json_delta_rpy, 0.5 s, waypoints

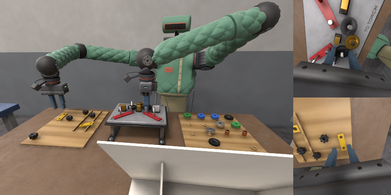R 780 -545 65, 0 0 -100, 24 -97 0, 32. L 740 -92 96, 0 0 -100, -99 -15 0, 38. Camera 1300 44 376, -90 -22 -38, -23 97 -1

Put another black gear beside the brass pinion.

{"right": {"position": {"x": -0.1, "y": -0.2, "z": 0.0}, "rotation": {"roll": -0.1, "pitch": -0.1, "yaw": 0.1}}, "left": {"position": {"x": -0.1, "y": -0.8, "z": 1.5}, "grip": 0.44}}
